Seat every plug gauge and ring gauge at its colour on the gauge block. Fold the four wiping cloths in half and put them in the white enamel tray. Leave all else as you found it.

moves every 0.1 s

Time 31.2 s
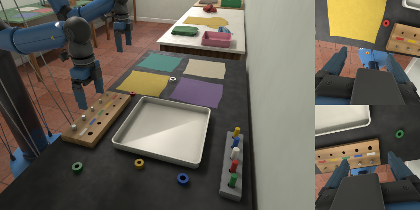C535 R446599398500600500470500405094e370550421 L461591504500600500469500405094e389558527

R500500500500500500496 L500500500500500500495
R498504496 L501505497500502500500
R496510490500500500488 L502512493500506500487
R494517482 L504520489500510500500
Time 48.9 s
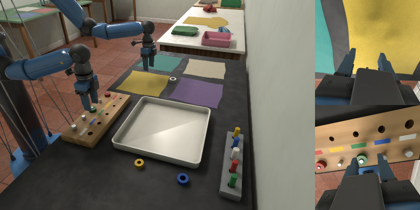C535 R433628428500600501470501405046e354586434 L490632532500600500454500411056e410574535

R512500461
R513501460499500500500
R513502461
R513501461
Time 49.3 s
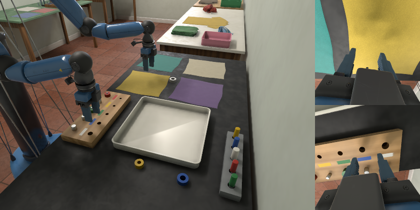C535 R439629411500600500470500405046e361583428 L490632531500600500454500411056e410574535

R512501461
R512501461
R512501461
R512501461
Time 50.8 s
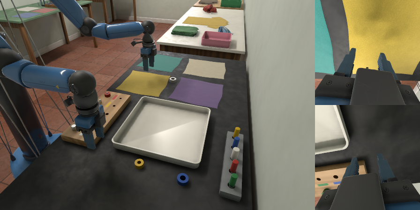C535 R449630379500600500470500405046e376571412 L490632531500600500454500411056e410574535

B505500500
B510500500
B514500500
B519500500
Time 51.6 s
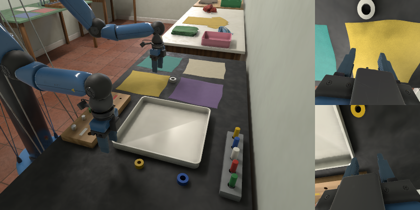C535 R463630375500600500469500405046e390571407 L505632527500600500453500412056e425574531

L500500500 B530500500
B530500500
B530500500
B529500500
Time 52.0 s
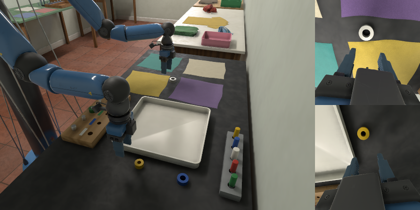C535 R476630370500600500469500405046e403571403 L518632522500600500453500412056e438574526

B525500499
B522500499
B519500500
B514500500
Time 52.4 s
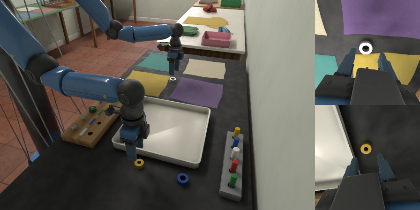C535 R486631367500600500469500405046e413571400 L527632519500600500453500412056e447574523

B509500500
B504500500
hold
hold
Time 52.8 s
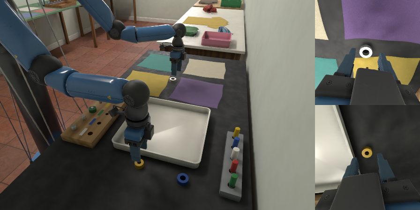C535 R488631366500600500469500405046e415571399 L530632518500600500453500412056e450574522

hold
hold
hold
R500501500500496500500 L500501500
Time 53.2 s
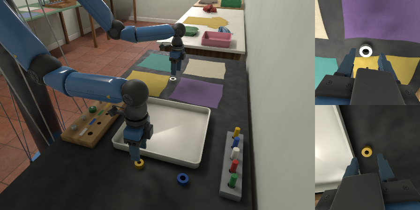C535 R488630366500600500469500405046e415571399 L529632518500600500453500412056e449574522

R500501500500492500500 L498502501
R499501501500489500500 L496504502
R499502501500487500500 L496505503
R499503501500485500500 L497505503
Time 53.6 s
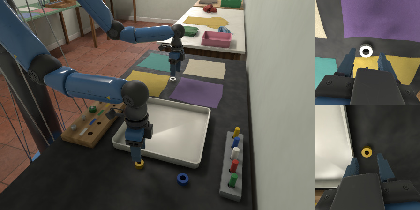C535 R488631367500600500485500401046e415571399 L528634519500600500453500412056e448574523

R500503500500485500500 L497505502
R500503500500485500500 L497505502
R500502500500485500500 L497505502
R499502501500485500500 L497505502
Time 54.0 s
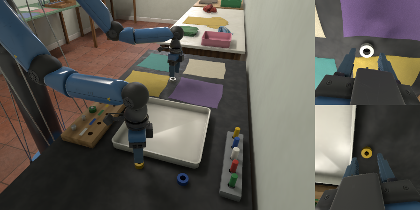C535 R488633367500600500508500400046e415571399 L527636520500600500453500412056e447575523

R499502501500485500500 L497505502
R500503501500485500500 L498506502
R500504500500485500500 L498506501
R500504500500485500500 L499506500
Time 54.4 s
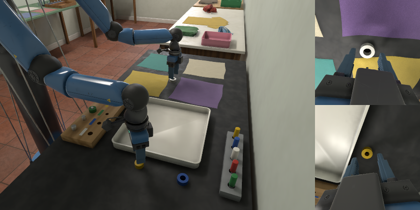C535 R488634367500600500531500405046e415571399 L526639521500600500453500412056e446576523

R500504500500485500500 L500506500
R499505501500485500500 L500506500
R499505501500485500500 L500506500
R499505501500485500500 L500506500
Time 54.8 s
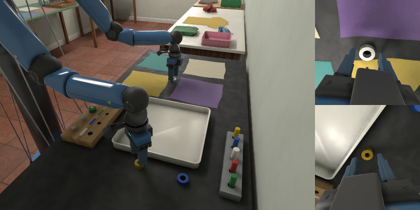C535 R487637367499600500553500415046e415571399 L526642521500600500453500412056e446576523

R500505500500486500500 L500506500
R500507500500489500500 L499506500
R500508500500493500500 L500506500
R500513500500496500500 L500506500
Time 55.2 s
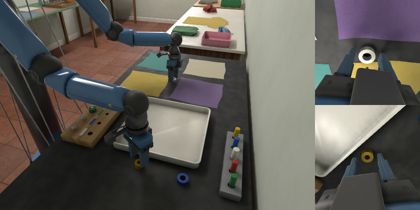C535 R488640367499600500566500425046e415571399 L526644521500600500453500412056e447576523

R500517500 L500505500
R499515500 L500504500
R500510500 L500502500
R500505500 L499501501
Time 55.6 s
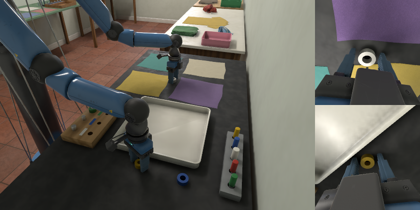C535 R487646367499600500567501426046e417569399 L526646521500600500453500412056e447575523

hold
hold
hold
R500500500500500499496 L500500500500500500496
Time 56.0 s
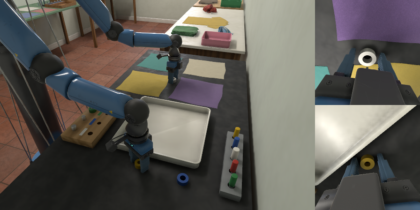C535 R487646367500600500567500426046e417569399 L526647521500600500453500412056e447575524

hold
hold
R500499500500500500496
hold
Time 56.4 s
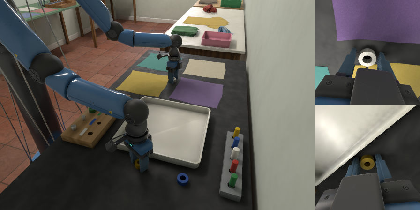C535 R487647367500600500567500426039e416570399 L526647521500600500453500412052e447575524

R500499500500500500496 L500499500500500500496
hold
R500500500500500500496 L500500500500500500496
hold
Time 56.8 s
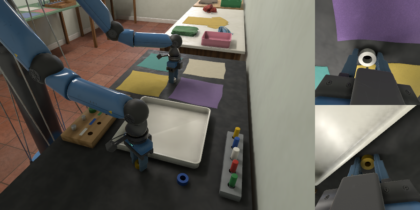C535 R488646367500600500567500426031e416570399 L526647521500600500453500412044e447575523

R499500500500500500496 L499500500500500500496
hold
L500499500500500500496
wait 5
L499499500500500500506
hold
hold
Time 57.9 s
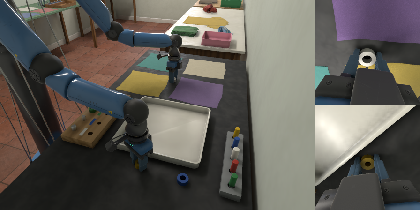C535 R487646367500600500567500426031e416570399 L526647521500600500453500412040e447575524

hold
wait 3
R500490500
R500479500
R500470501
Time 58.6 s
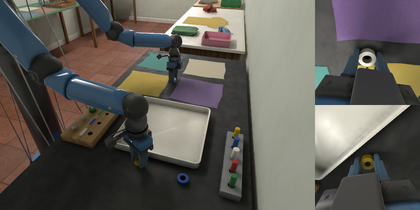C535 R487641367500600500567500426031e415571399 L526647521500600500453500412040e447575523

R497466504
R492473513500501501500
R486485523500503501500
R482494530500503500500 L500499500
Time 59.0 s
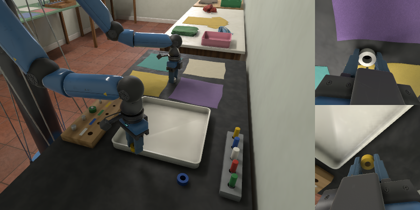C535 R483631374500600500565500424031e410575403 L526647521500600500453500412040e447575524

R479499533500503500500
R478501535500503500500
R479501535501503501500
R479500535501503501500
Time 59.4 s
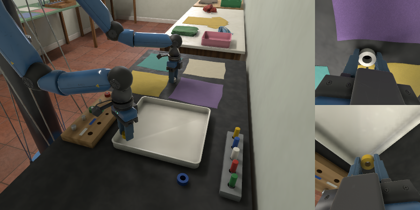C535 R474631390500600500562500421031e399583411 L526646521500600500453500412040e447575523

R479500535500503500500
R479501535500503500500
R478501535501503500500
R478500535501503500500
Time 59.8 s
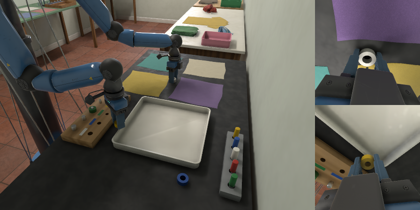C535 R464631405500600500558500419031e388588418 L526646521500600500453500412040e447575523

R479500535500503501500
R479501534500503501500
R479501534501503500500
R479500535501503500500
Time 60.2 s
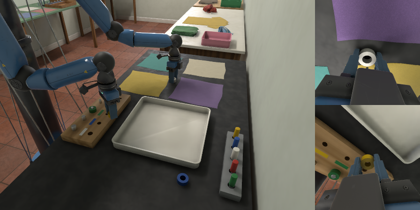C535 R455632421500600500554500416031e378590422 L526646521500600500453500412040e447575523

R478500535500503500500
R478500535500503500500
R479500535501503500500
R479500534501503500500
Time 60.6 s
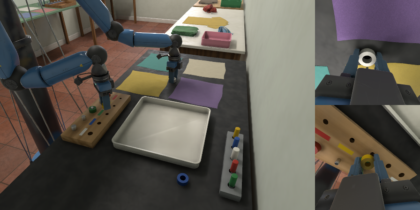C535 R445632436500600499550499413031e369591424 L526646521500600500453500412040e447575523

R479501534501503501500
R481501532501503501500
R484500528501503500500
R487500522
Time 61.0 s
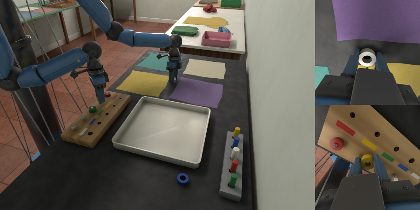C535 R437632449500600500546500411031e364592424 L526646521500600500453500412040e447575523

R491500516500501500500
R495500508
hold
R500499500
hold
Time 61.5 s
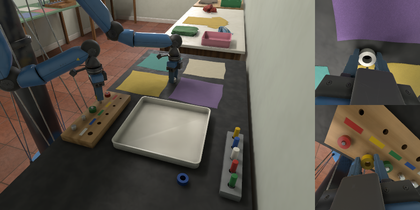C535 R435632453500600500545500411031e363592423 L526646521500600500453500412040e447575523

hold
hold
R500501500
R501503500
R501505500
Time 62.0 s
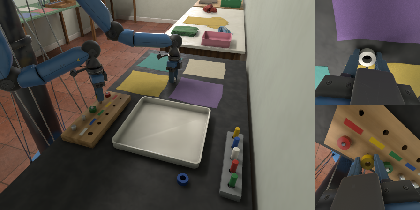C535 R436633453500600500546500411031e363592423 L526646521500600500453500412040e447575523

R500506500
R500506499
R500506500
R500506500
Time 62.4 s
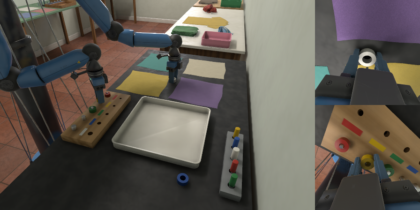C535 R436636453500600500546500411031e363592423 L526646521500600500453500412040e447575523

R500506500
R500505500
R500505500
R500504500
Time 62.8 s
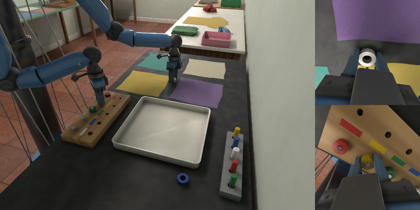C535 R436639452500600500546500411031e363592423 L526646521500600500453500412040e447575523

R500502500
R500501500
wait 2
R500501500501500500513
hold
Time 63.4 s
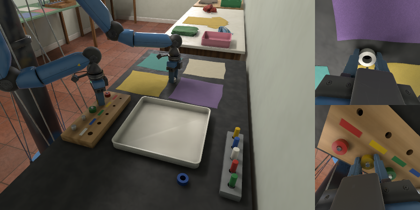C535 R436639452500600501546501411031e362592423 L526646521500600500453500412040e447575523

hold
hold
hold
hold
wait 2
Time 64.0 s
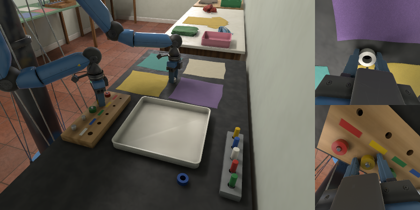C535 R436639452500600501545501411044e362592423 L526646521500600500453500412040e447575523

R500489500 L499489500
R500479499 L499478500
R502476494 L498469499
R504478486 L494465497
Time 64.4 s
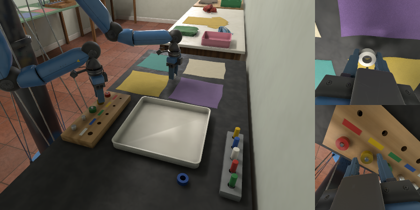C535 R436632451500600501546501411044e363592423 L526638521500600500453500412040e446576523

R508485474 L486472492
R512493464 L476484486
R514498460 L468493482
R514500459 L463498480
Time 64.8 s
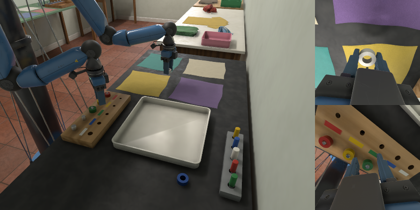C535 R441628437500600501546501411044e366592423 L516630515501600500453500412040e437582522

R514500460 L462500479
R514500460 L462500479
R515500459 L462500479
R515500460 L462500480
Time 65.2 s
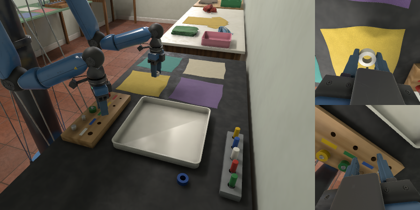C535 R448628419500600501546501411044e371591422 L499630506501600500453500412040e422587520

R514500460 L462500479
R514500459 L462500479
R514500460 L464500478
R514500460 L466500476500502501500
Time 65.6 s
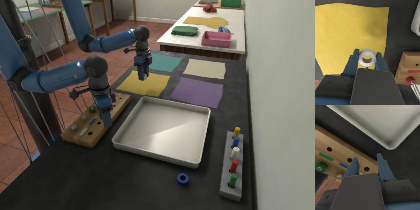C535 R454628402499600501546501411044e379590419 L483630496501600500453501412040e409591521

R515499460 L468501472500505501500
R515499461 L471501469499508500500
R514500463499501499500 L473500467499510500500
R514500466499503499500 L472500466500510501500
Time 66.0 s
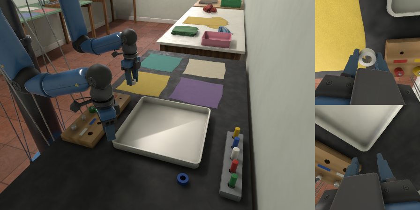C535 R461628384500600501545501411044e388587412 L469630483500600500444500417040e402591521

R516500469499508500500 L473500466500509501500
R518501472499513500503 L473501466499509500500
R519501475499516500500 L473501466499510500500
R519501477499517500500 L473500467500510500500
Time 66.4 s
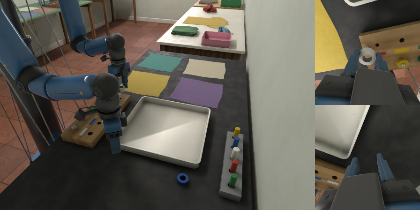C535 R468629372500600500529500404044e397583406 L457630468500600500432501426039e400591520

R519501477500516499500 L474500466500509501500
R518501477500516499500 L474500466499509501500
R518501478499516500500 L473500466499510500500
R518501478499516500503 L473500466499510500500
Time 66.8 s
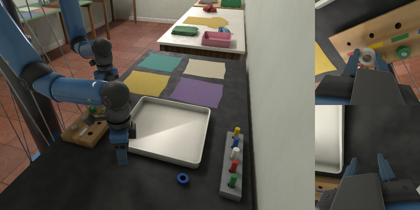C535 R477630361500600500504500400047e407576399 L445631453501600500422501437039e401591517

R518501477500516500500 L473500466500509501500
R518501477500515500500 L474500466500509501500
R517501480499514499500 L476500468499509500500
R515500482499513499500 L478500472499508500500
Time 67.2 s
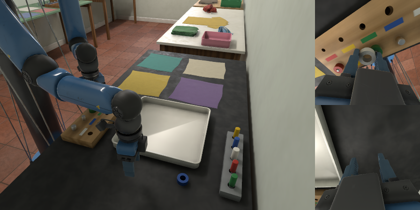C535 R485630352500600500480500402050e416567392 L434631438500600500414501448039e402590509

R512500486500510500500 L483500479500506500500
R508499490500507500500 L488500485500504501500
R504499495 L494499492
L498499498
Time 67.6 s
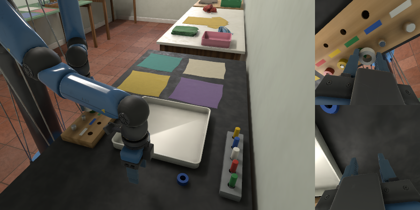C535 R489630347499600500469500405050e421560388 L428631431500600500411500454039e402589505

hold
hold
hold
B500499500
B500492500
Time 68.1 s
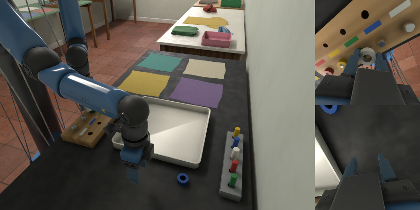C535 R488630347500600500470499405050e421561388 L428631431500600500411500454039e402589505

R500500500500501500500 B500480500
B500468500
B500460500
B500457500
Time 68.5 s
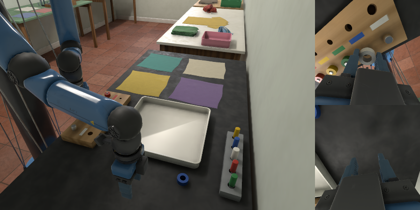C535 R484630333500600500469499405050e417561376 L424631417500600500411500454039e398589493

B500459501
B500467501
B500479500
hold
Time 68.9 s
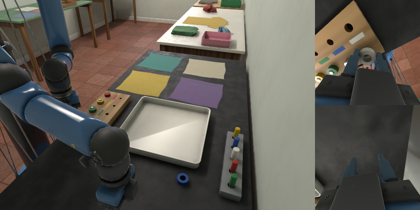C535 R480631320500600500469500405050e412561361 L419631404500600501411500454039e394589479

hold
hold
hold
hold
